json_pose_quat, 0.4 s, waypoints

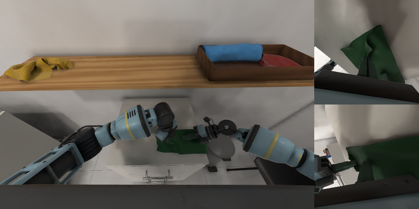R 430 -152 766, 4 80 -60, 0 -60 -80, 0. L 414 -57 774, -12 -15 -98, 73 -68 1, 2. Base. Head 0 49. Camera 186 0 1322, 66 0 -75, 0 -100 0
{"right": {"position": [0.430, -0.152, 0.766], "rotation": [0.446, -0.895, 0.010, -0.018], "gripper": 0.000}, "left": {"position": [0.414, -0.057, 0.774], "rotation": [0.043, 0.914, 0.395, -0.087], "gripper": 0.002}, "base": [0.000, 0.000, 0.000], "head": [0.002, 0.851]}

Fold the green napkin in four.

{"right": {"position": [0.429, -0.153, 0.763], "rotation": [0.442, -0.897, 0.010, -0.018]}, "left": {"position": [0.404, -0.047, 0.785], "rotation": [0.113, 0.912, 0.390, -0.058], "gripper": 0.006}, "head": [0.002, 0.849]}
